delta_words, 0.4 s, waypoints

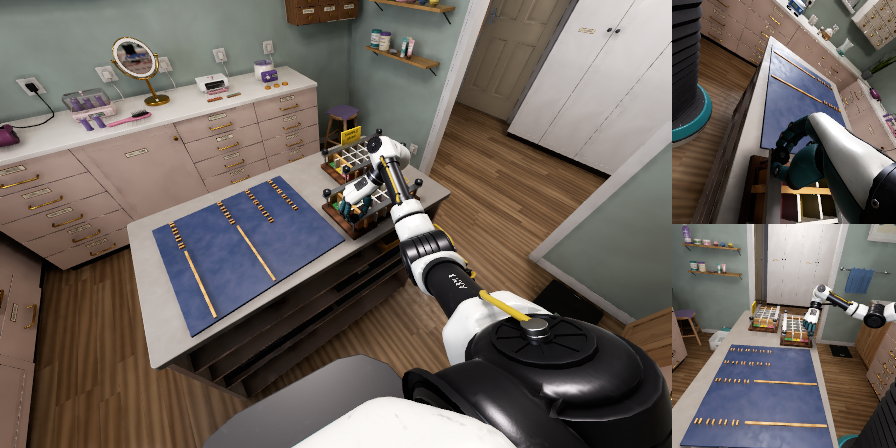R 62 574 544, -2 100 0, -95 -2 -30, 21, tips 15 29 124, 24 65 125, 6 65 125, -10 41 64, -21 39 58. Base. Head -26 48. Camera 674, 0 75 66, 100 0 0

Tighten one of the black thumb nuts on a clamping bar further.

R up 1 cw 23 close 15t502521493i498489497m499490496r500500496l501501497 B500501500 E502500
